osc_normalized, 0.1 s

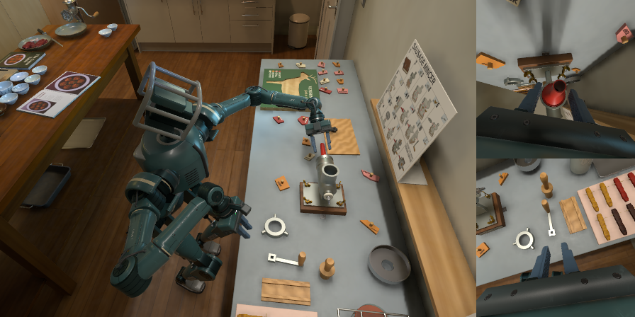R 407 -214 227, 49 7 -87, 14 -99 0, 23. L 572 334 142, 38 -74 -56, 91 20 36, 53. Base. Camera 597 -687 1118, -27 63 -73, 94 35 -5

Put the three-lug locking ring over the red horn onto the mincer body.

[0.000, 0.000, 0.000, 0.000, 0.000, 0.000, 0.58, -0.050, -0.070, 0.060, 0.099, -0.071, -0.106, -0.60, 0.000, 0.000, 0.000]
